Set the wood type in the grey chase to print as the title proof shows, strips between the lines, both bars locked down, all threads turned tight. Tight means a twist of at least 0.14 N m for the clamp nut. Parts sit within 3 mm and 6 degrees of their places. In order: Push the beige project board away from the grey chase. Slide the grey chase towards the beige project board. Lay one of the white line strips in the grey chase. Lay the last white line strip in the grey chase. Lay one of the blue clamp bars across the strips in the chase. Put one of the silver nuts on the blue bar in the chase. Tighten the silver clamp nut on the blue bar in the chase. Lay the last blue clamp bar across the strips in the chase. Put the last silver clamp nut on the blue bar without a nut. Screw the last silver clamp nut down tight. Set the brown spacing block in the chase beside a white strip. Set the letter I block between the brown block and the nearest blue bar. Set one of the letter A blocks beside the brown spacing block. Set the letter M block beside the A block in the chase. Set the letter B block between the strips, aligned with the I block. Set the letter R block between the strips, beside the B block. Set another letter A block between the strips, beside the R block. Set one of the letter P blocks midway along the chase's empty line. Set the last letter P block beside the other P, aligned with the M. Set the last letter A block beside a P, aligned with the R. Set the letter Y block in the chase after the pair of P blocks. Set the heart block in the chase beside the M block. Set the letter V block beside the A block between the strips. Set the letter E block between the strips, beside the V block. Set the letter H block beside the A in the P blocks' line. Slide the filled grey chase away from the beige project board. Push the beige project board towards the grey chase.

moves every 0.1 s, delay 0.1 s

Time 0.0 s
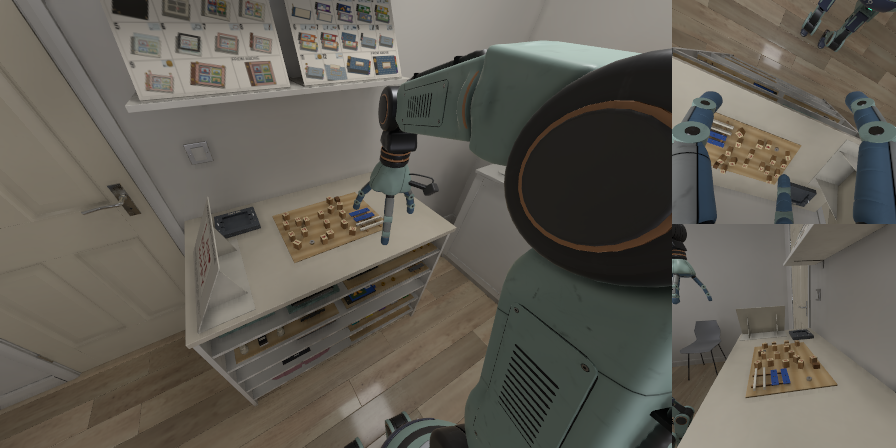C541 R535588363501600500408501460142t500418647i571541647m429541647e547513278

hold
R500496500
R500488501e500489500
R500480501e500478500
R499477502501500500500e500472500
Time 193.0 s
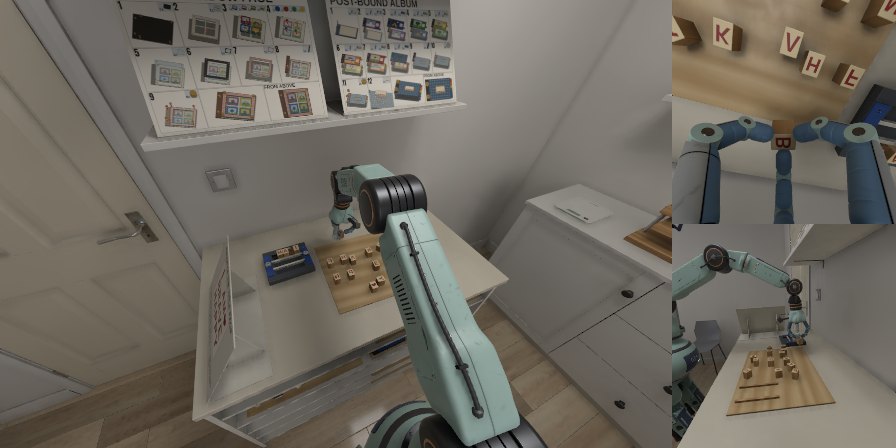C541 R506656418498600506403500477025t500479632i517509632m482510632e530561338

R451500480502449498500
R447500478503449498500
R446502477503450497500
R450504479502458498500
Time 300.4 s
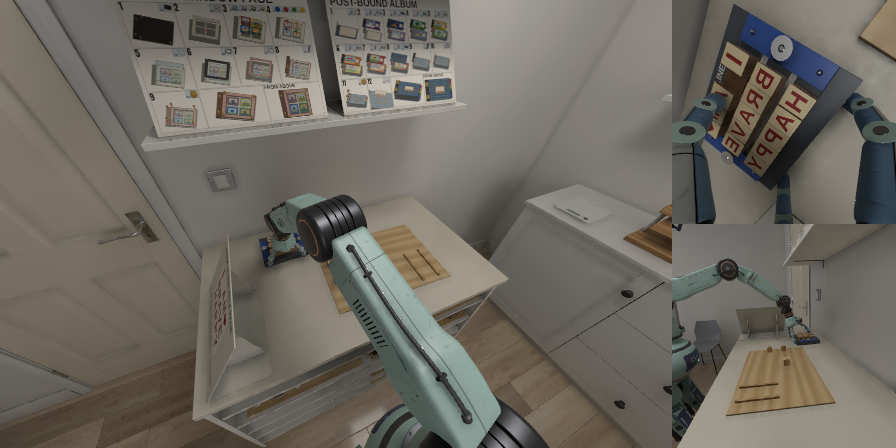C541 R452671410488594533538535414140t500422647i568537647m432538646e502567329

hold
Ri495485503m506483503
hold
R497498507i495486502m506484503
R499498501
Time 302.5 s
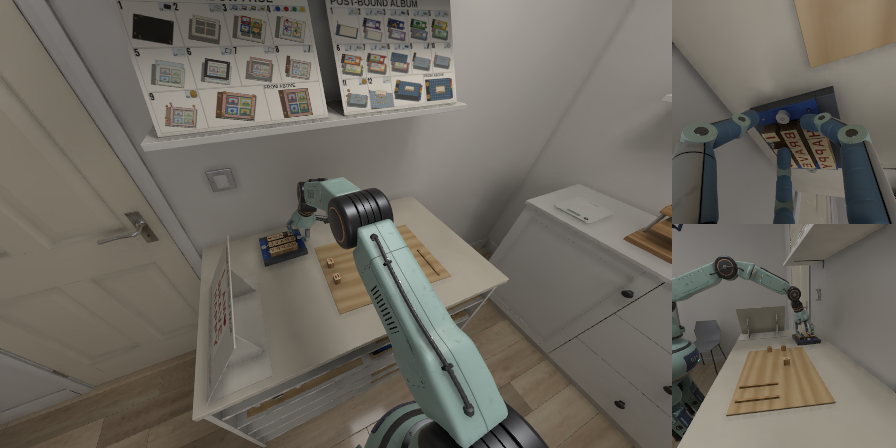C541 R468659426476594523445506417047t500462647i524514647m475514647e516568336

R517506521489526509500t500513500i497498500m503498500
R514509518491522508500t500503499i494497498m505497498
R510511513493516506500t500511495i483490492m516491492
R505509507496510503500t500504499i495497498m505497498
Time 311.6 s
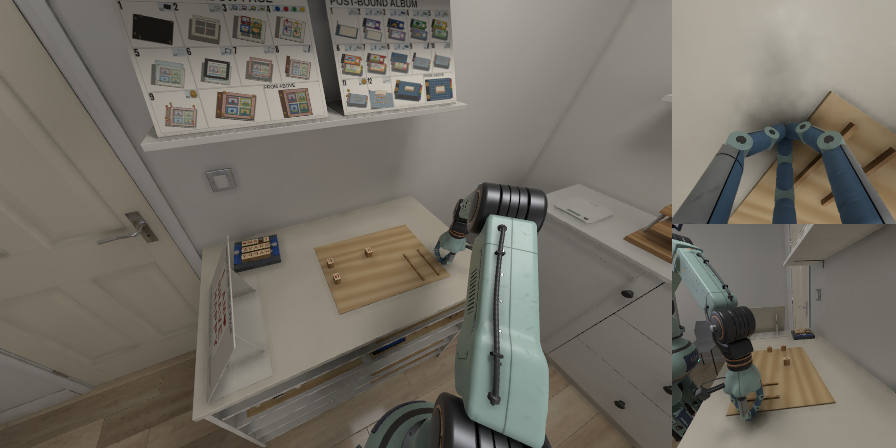C541 R613676402500600500407500462000t500494646i507505646m494505647e583564337

R482500502t500528480i467481469m532481469
R478500503i468481470
R477500503
R478500502m532481470
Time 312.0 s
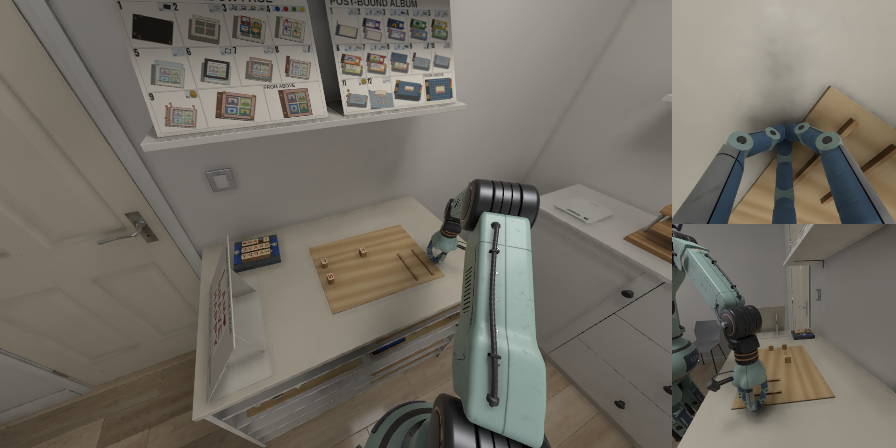C541 R605676403500600500407500463000t500495646i505504645m495504646e579562337

R478500502
R478500502
R481500502t500525483i471483474m529483474
R484500502t500519488i477487482m523487482
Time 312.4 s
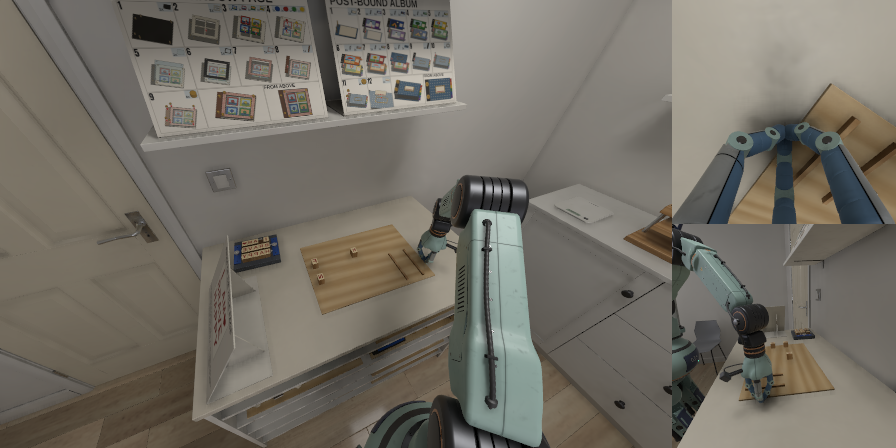C541 R596676403500600500407500462000t500495646i505504646m495504646e574561338

R489500502t500512492i485492489m515492489
R494500501t500506496i493496495m507496495
R497500500t500502499i498500499m502500499
Rt500502499
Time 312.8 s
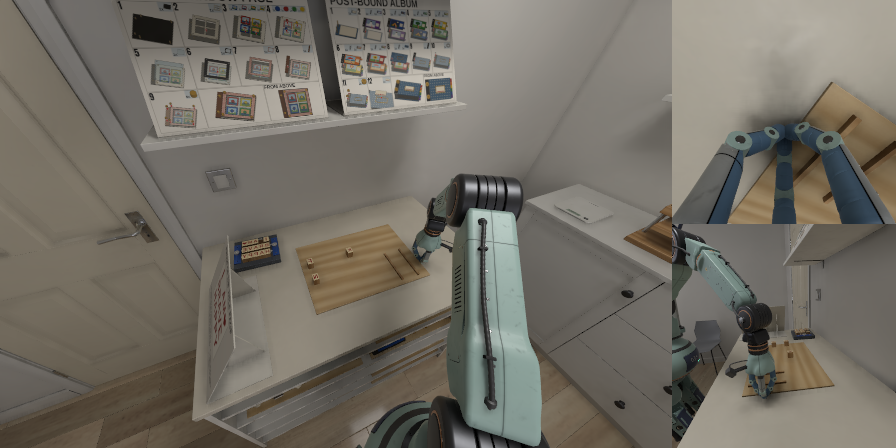C541 R592676404500600500407500462000t500494646i506504646m494504646e571560338

hold
Rt500503498
R500500500
R503497499t500503498
R506493499t500502499m503500499
R505487500t500492501i505504501m494504501
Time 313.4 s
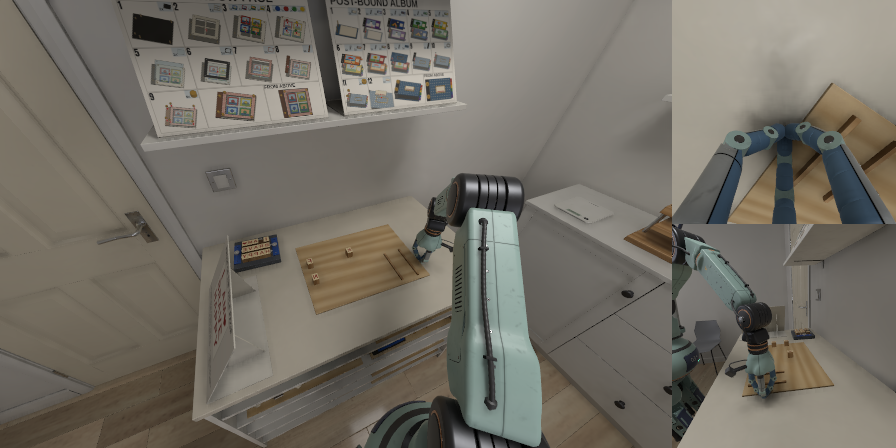C541 R592675404500600500407500462000t500493646i507505646m493505646e572560338

R502480500t500474502i521513502m479513502
R500466499t500466501i529518501m471518501
R500454497500501500500t500474499i527515500m473516500
R501446492499503500500t500483499m483509499
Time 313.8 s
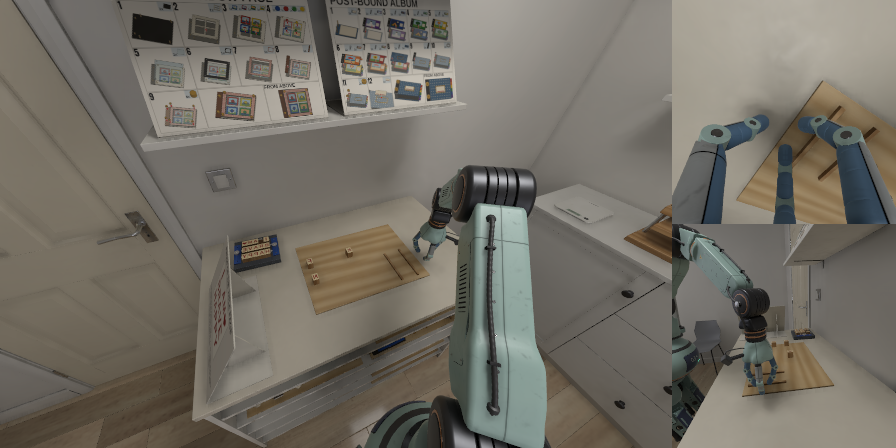C541 R593663403500600500407500463049t500466648i527518648m473517648e571554335

R503448484499503500500t500493499
R504459469500503500500i502501499m498500499
R505473456499503500500i500499500
R505488456499502500500i500499500
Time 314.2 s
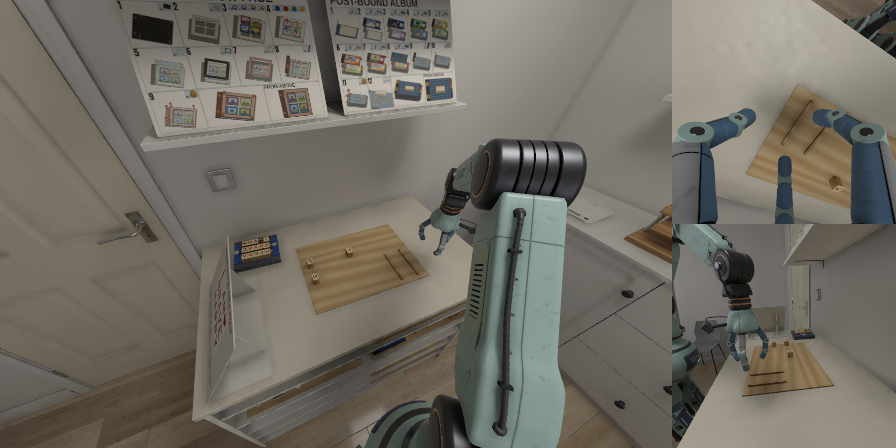C541 R595642390500600500405500468072t500456647i538523647m462523647e569535320

R505499463499502500500t500501500i500499500
R503505476
R501505488m500499500
hold
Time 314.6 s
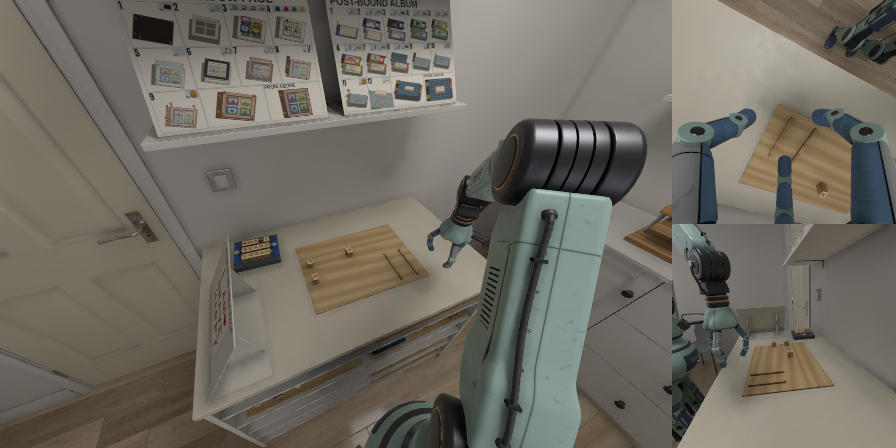C541 R596642379500600500405500470071t500456647i538522647m462523647e569530314

Ri500499500
R500501500
hold
hold
hold
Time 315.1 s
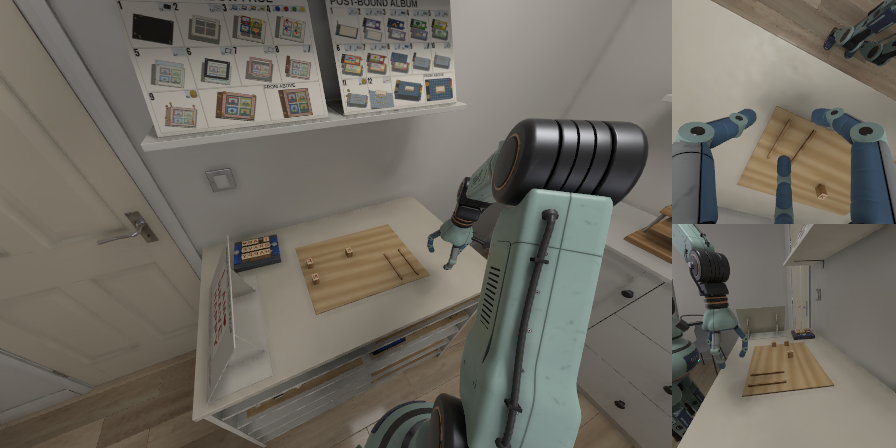C541 R596643379500600500405500469071t500457647i538522647m462522647e569530314

hold
hold
hold
hold
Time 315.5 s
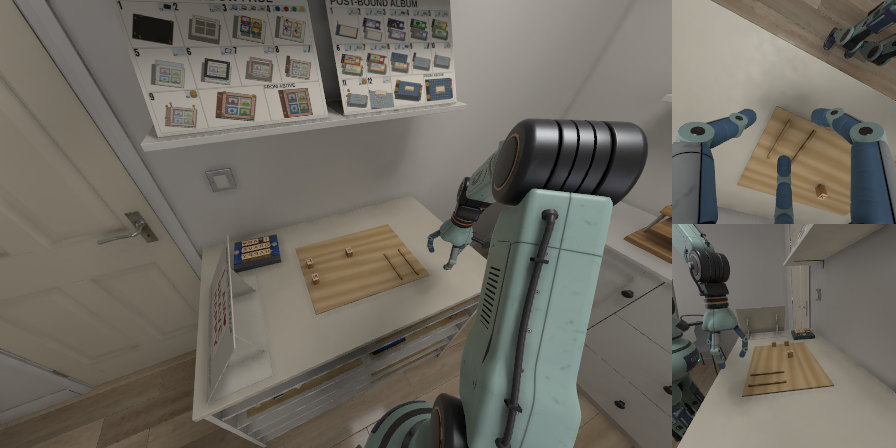C541 R596643379500600500405500469071t500457647i538521647m462522647e569530314

hold
hold
hold
hold
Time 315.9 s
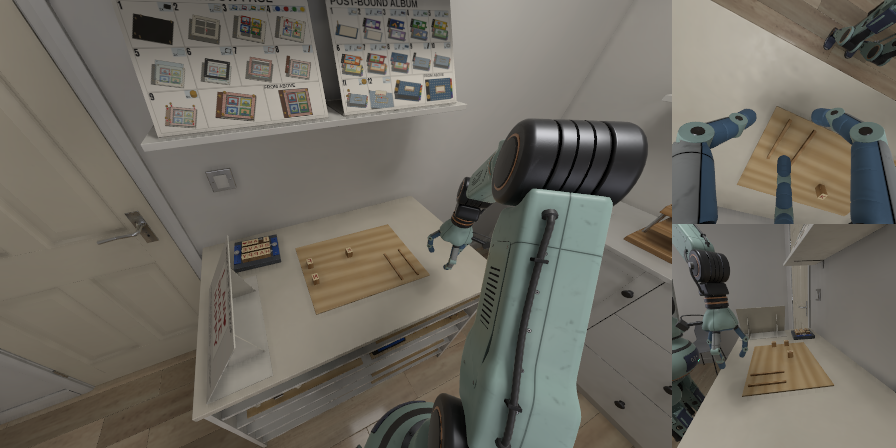C541 R596643379500600500405500469071t500457647i538521647m462522647e569530314

done
